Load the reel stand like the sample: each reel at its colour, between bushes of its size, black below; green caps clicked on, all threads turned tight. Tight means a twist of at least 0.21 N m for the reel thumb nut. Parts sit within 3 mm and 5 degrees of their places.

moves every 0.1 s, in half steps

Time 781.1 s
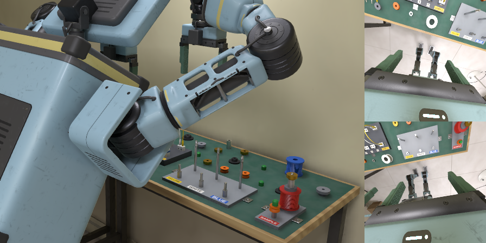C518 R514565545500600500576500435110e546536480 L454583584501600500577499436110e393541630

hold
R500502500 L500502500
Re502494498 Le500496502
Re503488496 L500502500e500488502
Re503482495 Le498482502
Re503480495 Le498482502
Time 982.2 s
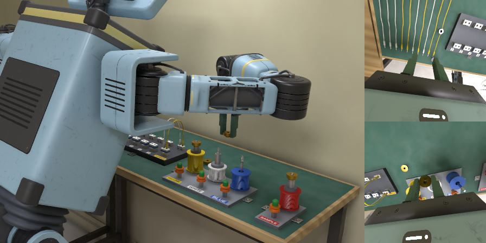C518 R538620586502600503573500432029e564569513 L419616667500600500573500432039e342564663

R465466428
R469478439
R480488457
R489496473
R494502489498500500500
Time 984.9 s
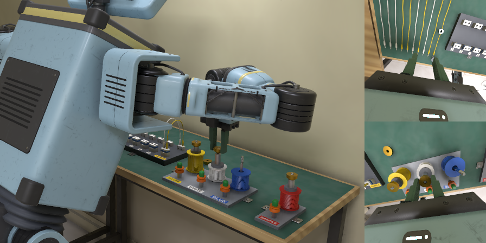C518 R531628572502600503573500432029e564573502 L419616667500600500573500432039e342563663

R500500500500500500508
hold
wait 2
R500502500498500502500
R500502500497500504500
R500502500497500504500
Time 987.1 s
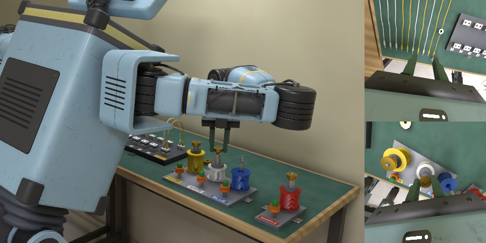C518 R531628572500600500600500491029e564572503 L419616667500600500573500432039e342564663

R500500500500594500500
R500500500500604500500
R500500500500604500500e500500500
R500500500500606500500
R500500500500606502500
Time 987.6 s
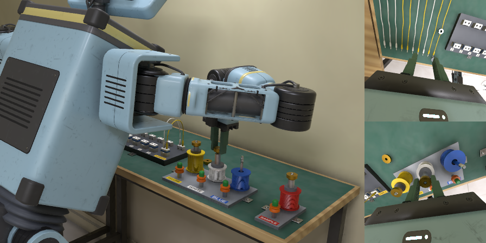C518 R531628572500600500550500413029e564573503 L419616667500600500573500432039e342564663

R500500500500604502500
R500500500500604500500e500500502
R500500500500606500500
R500500500500606502500
R500500500500606502500e500500500
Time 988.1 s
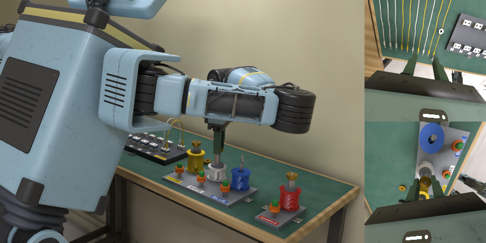C518 R531628572500600500457500410029e564574503 L419616667500600500573500432039e342563663

R500500502500604500500
R500500502500606500500
R500500502500606500500
R500500502500606500500e500504502
R500500502500604502500
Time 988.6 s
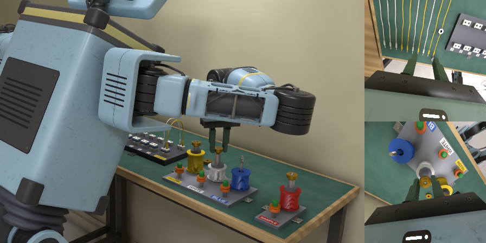C518 R531629572501600500401500485029e564575503 L419616667500600500573500432039e342564663

R500500502500606502500
R502500502500606500500e503500496
R502500502502606500500
R502500502502604500500
R502500502500606500500
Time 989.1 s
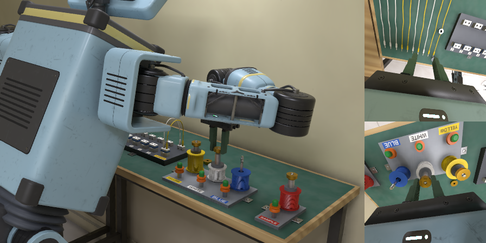C518 R531629572500600499425501566029e564576503 L419616667500600500573500432039e342564663

R502500502500606500500e500500498
R502500502502606500500
R502500500500604500500
R502500500500604500500
R502500500502606500500e501498496
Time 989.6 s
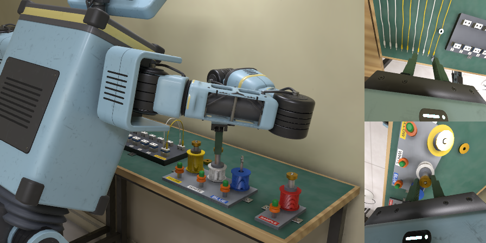C518 R530629572500600500522500598029e564577503 L419616667500600500573500432039e342563663

R502500500502606500500
R502500500500582500500
R502500500500540500500
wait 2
R502500500500500500510
R502500500500500500508
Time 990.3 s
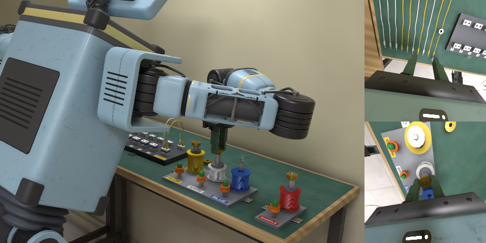C518 R531629572500600500564500577029e564577503 L419616667500600500573500432039e342564663

hold
hold
hold
hold
R500500500500492500500
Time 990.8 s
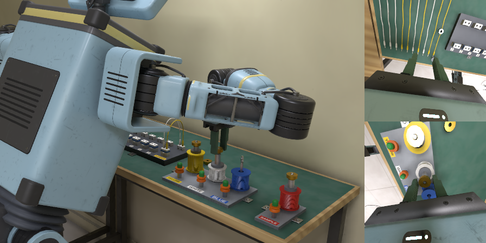C518 R531629572500600500564500577037e564577503 L419616667500600500573500432039e342564663

R498500500500456500500
R500500500500418500500
R500500500500398500500e500494500
R500500500500394500500
R500500500500394498500
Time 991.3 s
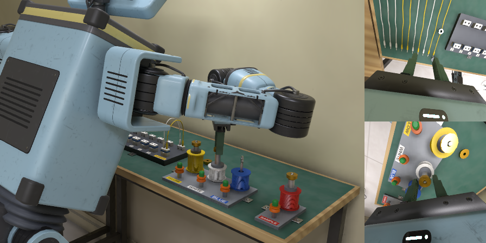C518 R531628572500600500499500600037e564576503 L419616667500600500573500432039e342563663

R500502500500394500500
R500500500500394500500e502492498
R500500500502394500500
R500500500502394500500
R500500500500394498500
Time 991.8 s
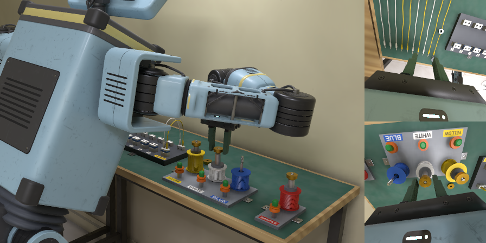C518 R531629572500600500411500546037e564576503 L419616667500600500573500432039e342564663

R500500500500394498500e502490500
R498500500500394500500
R500498500500394500500
R500500500500394500500
R500500500500394500500
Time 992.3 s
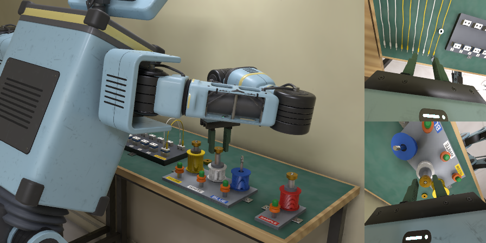C518 R531629572500600500412500452037e564575503 L419616667500600500573500432039e342564663

R500500500500394498500e500492500
R500500500500394498500
R500500500500394500500
R500502500500394500500
R500500500500394500500e500496500
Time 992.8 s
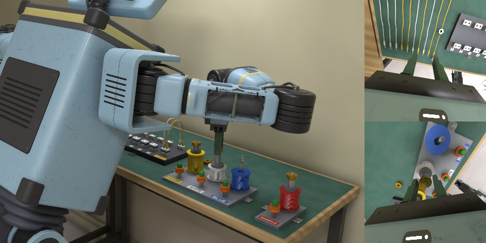C518 R531629572500600500491500400037e564574503 L419616667500600500573500432039e342564663

R500500500500392500500
R500500500500394500500
R500500500500394500500e500496502
R500500500500394498500
R500500500500394498500
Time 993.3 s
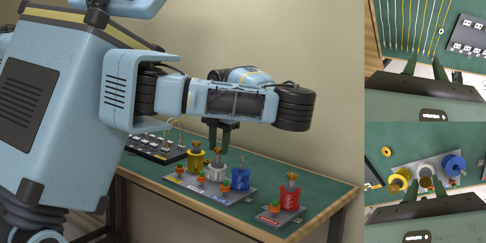C518 R531629572500600500578500437037e564573503 L419616667500600500573500432039e342564663

R500500500500394500500e500494502
R500500500500394500500
R500500500500400500500
R500500500500438500500
R500500500500476500500
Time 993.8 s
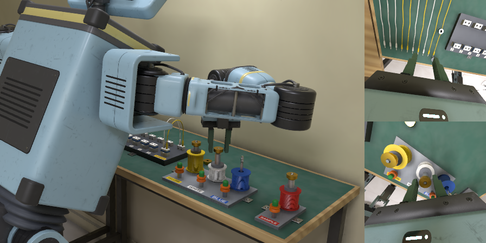C518 R531629572499600500600501509037e564572503 L419616667500600500573500432039e342564663

hold
hold
R500500500500502500463
hold
hold
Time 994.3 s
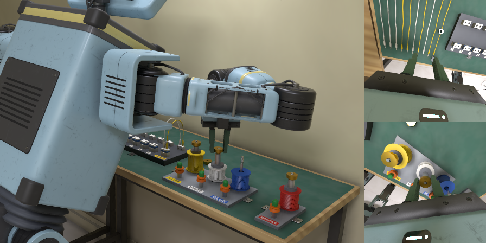C518 R531629572499600500600501509029e564572503 L419616667500600500573500432039e342564663

hold
R500500500500506500500
R500500500500544500500
R500500500500584500500e500498502
R500500500500602500500
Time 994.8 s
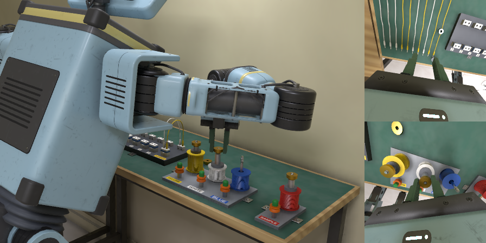C518 R531629572500600500595500469029e564572503 L419616667500600500573500432039e342564663

R500500500500606500500
R500500500500608500500e500502502
R500500500500608502500
R500500500500606502500
R500500500500606500500e500500500
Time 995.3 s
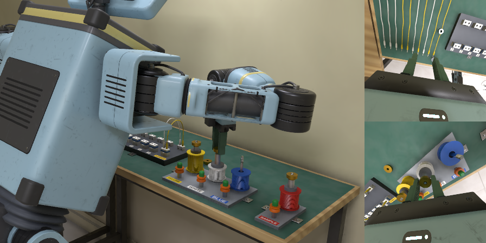C518 R531629572500600500527500404029e564573503 L419616667500600500573500432039e342564663

R500500500500606500500
R500500500500608502500
R500500500500608500500
R500500500500606500500e500502502
R500500502500606500500
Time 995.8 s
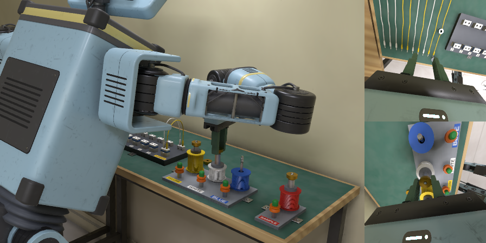C518 R531629572500600500442500418029e564574503 L419616667500600500573500432039e342564663

R500500502500608500500
R500500502500606502500e500502502
R500500502502606502500
R500500502502608500500
R500500502500608500500e500502502
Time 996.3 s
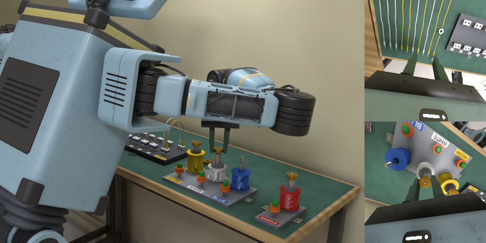C518 R531629572500600500401500513029e564575503 L419616667500600500573500432039e342564663

R502500502500606502500
R502500502500606500500
R502500502500608500500e500504502
R502500502502608500500
R502500502500606500500
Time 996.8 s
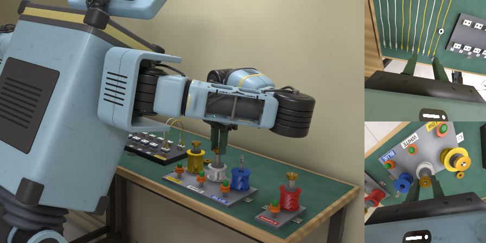C518 R531629572500600500448500585029e564576503 L419616667500600500573500432039e342564663

R502500500500608500500e500500498
R502500500500608500500
R502500500500606500500
R502500500500606500500
R502500500500600500500e500500498
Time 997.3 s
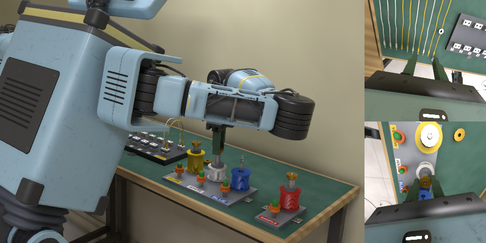C518 R531629572500600500542500591029e564578503 L419616667500600500573500432039e342564663

R502500500500564500500
R502500500500524500500
hold
hold
R502500500500500500510
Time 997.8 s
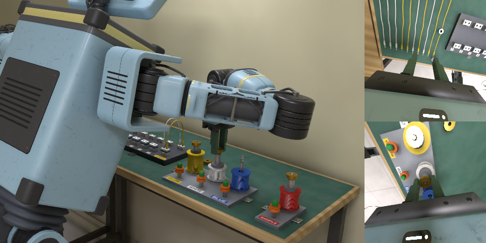C518 R531629572500600500566500575029e564577503 L419616667500600500573500432039e342564663

R502500500500500500508
hold
hold
R500500500500492500500
R500500500500456500500
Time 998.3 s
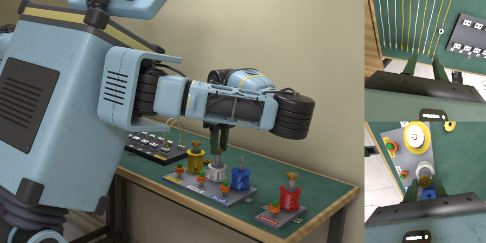C518 R531629572500600500561500579037e564577503 L419616667500600500573500432039e342564663

R500500500500416500500
R498500500500398500500
R498500500500394500500e502492500
R500500500500394500500
R502498500502394498500
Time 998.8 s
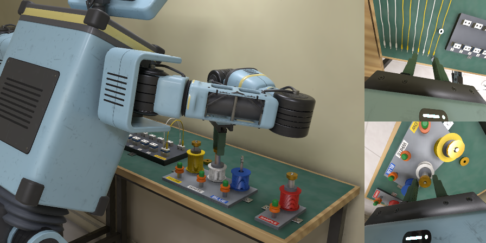C518 R531629572500600499472500596037e564576503 L419616667500600500573500432039e342564663

R500500500502394500500
R500500500500396500500e500494502
R500500500500396498500
R500500500500394498500
R500502500500392500500e500496502
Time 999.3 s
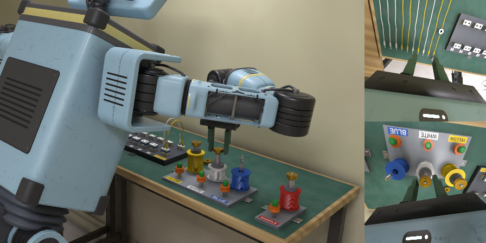C518 R531629572500600500405500531037e564576503 L419616667500600500573500432039e342564663

R500500500500394500500
R500498500500394500500
R500500500500394500500e502494498
R500500500500392500500
R500500498500394498500
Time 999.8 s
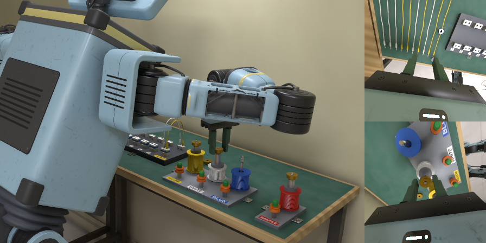C518 R531629572500600500422500438037e564574503 L419616667500600500573500432039e342564663

R500498500502394498500
R500500500500394500500e500492498
R500500500500396500500
R500500502500394500500
R500502500500394500500
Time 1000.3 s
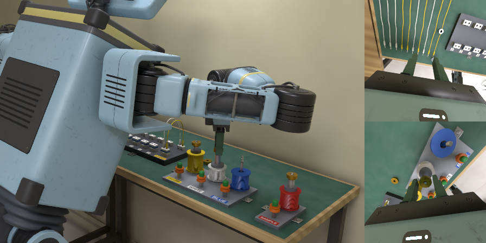C518 R531629572500600500499500400037e564573502 L419616667500600500573500432039e342564663

R500500500500394500500e500496502
R500500500500394498500
R500500500500394498500
R500500500500394500500e500494502
R500500500500394500500
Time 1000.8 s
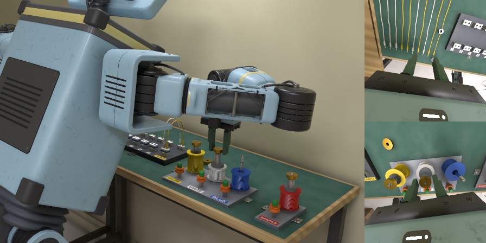C518 R531629572500600500587500452037e564573503 L419616667500600500573500432039e342564663

R500500500500394500500
R498500500500402498500
R500500500500436498500
hold
hold
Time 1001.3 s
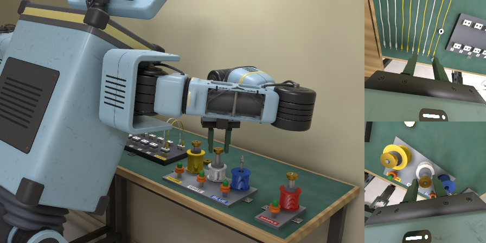C518 R531629572500600500600500507037e564573503 L419616667500600500573500432039e342564663

hold
R500500500500500500463
hold
hold
hold
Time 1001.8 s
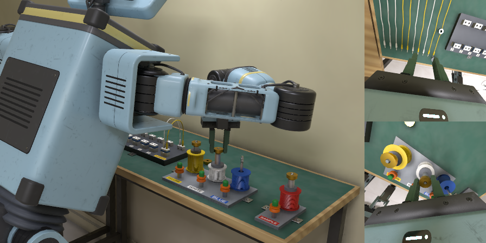C518 R531629572500600500600500507029e564573503 L419616667500600500573500432039e342564663

R500500500500524500500e500494502
R500500500500566500500
R500500500500596502500
R500500500500604502500e500500500
R500500500500604502500
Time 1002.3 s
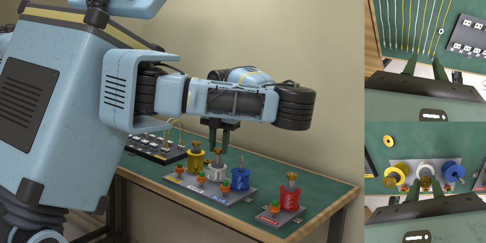C518 R531629572500600500581500441029e564572503 L419616667500600500573500432039e342563663

R500500500500606502500
R500500500500606502500
R500500500500606500500e500502500
R500500500500606500500
R500500500500606500500
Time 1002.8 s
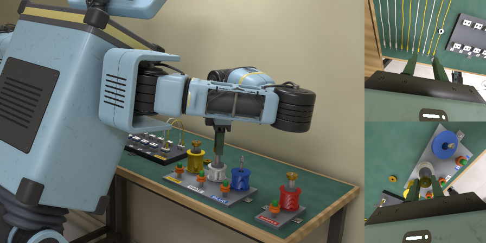C518 R531629572500600500496500400029e564573503 L419616667500600500573500432039e342563663

R500500500500606500500e500502500
R500500500500606500500
R500500502500606500500
R500500502500608500500
R500500502502608500500e500500500
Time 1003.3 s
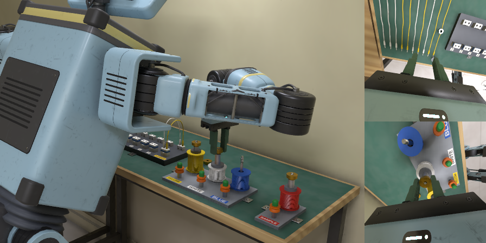C518 R531629572500600499420500440029e564575503 L419616667500600500573500432039e342563663

R500500502502606500500
R500500502500606500500
R500500502500606500500
R502500502500606500500e500502500
R502500502502606500500
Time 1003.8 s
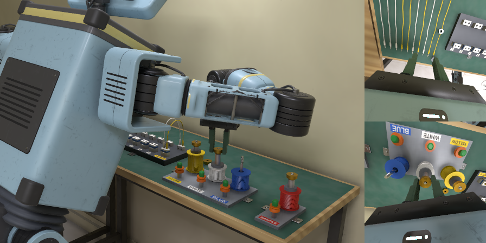C518 R531629572500600499406501533029e564576503 L419616667500600500573500432039e342564663

R502500502502606500500
R502500502502606502500e501498496
R502500502500606502500
R502500502500606500500
R502500500500608500500
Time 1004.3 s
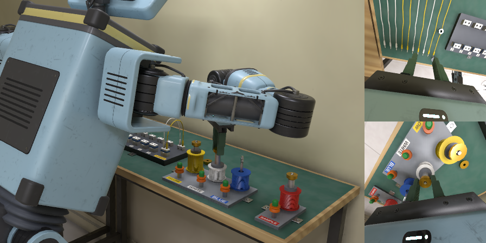C518 R531629572500600499475500597029e564576503 L419616667500600500573500432039e342564663

R502500500500606500500
R502500500500606500500e501498496
R502500500500606500500
R502500500500584500500
R502500500500542500500
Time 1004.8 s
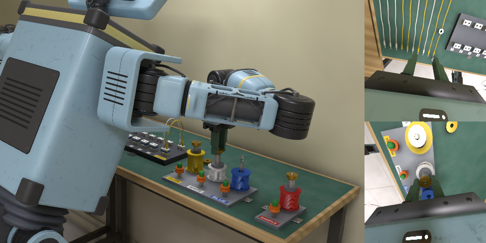C518 R531629572500600500562500578029e564577503 L419616667500600500573500432039e342564663

hold
hold
R502500500500498500510
R502500500500498500508
hold
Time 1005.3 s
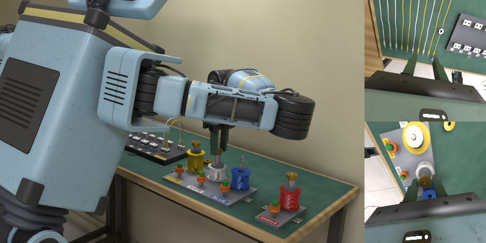C518 R531629572500600500566500575037e564577503 L419616667500600500573500432039e342564663

hold
R498500500500492500500
R500500500500456500500
R500500500500418500500
R500500500500398500500
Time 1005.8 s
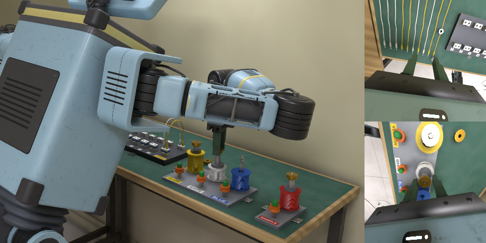C518 R531629572500600500530500595037e564577503 L419616667500600500573500432039e342564663

R500500500500394500500e502492498
R500500500500394498500
R500500500500394498500
R498500500500396500500
R500500500500394500500e500494500
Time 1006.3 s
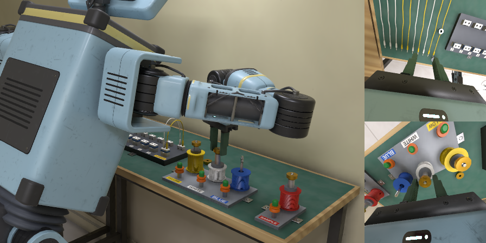C518 R531629572500600499438500578037e564577503 L419616667500600500573500432039e342564663

R500500500500394500500
R500500500500394500500
R500500500500394500500e503494496
R500500500502394500500
R500500500500394500500
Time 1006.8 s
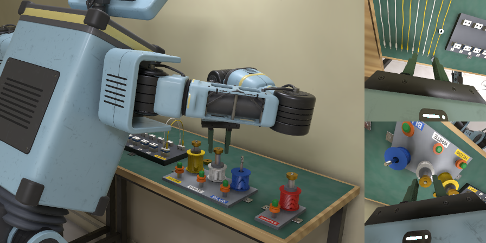C518 R531629572500600500400500492037e564575503 L419616667500600500573500432039e342564663

R500500500500394498500e500494500
R500500500500394498500
R500500500500394500500
R500500500500392500500
R502500500500394500500e500494500
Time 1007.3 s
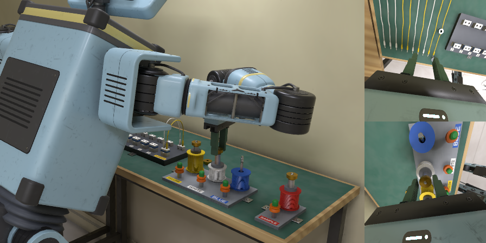C518 R531629572500600500452500412037e564574503 L419616667500600500573500432039e342564663

R500500500500394500500
R500500500500394500500
R500500500500394500500e500496500
R500500500500394500500
R500500500500394500500
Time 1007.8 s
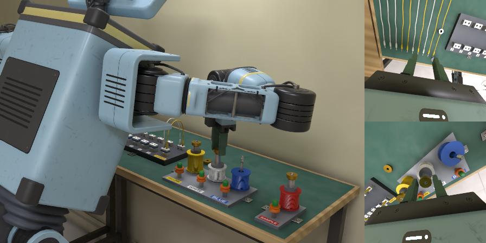C518 R531629572500600500546500411037e564573503 L419616667500600500573500432039e342563663

R500500500500394500500e502494498
R500500500500394498500
R500500500500394498500
R500498500500394500500
R500500500500400500500e500492500
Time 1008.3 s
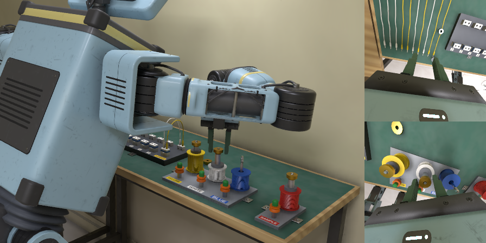C518 R531629572500600500599500488037e564573503 L419616667500600500573500432039e342564663

R500500500500438500500
R500500500500478500500
hold
hold
R500500500500500500463
hold
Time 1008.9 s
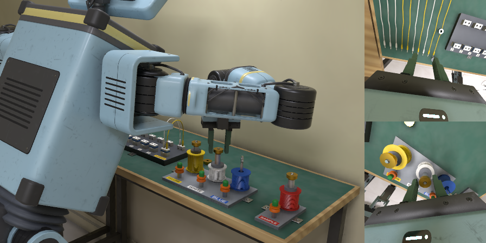C518 R531629572500600500600500507033e564572503 L419616667500600500573500432039e342564663

hold
hold
R500500500500508500500
R500500500500544500500
R500500500500584500500
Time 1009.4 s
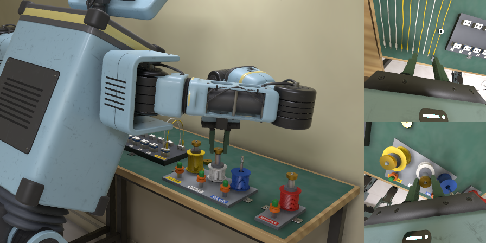C518 R531629572500600500600500494029e564572503 L419616667500600500573500432039e342564663

R500500500500602500500
R500500500500606500500e500500500
R500500500500606500500
R500500500500606502500
R500500500500606502500
